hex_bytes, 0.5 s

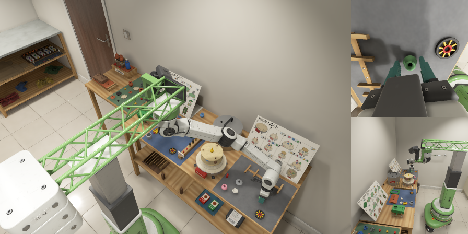R 484 1471 742, 0 100 0, -45 0 -89, 52. Base. Camera 2305, -3 71 71, 100 4 0

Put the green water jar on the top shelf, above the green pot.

8038028A0800800800A76800800800
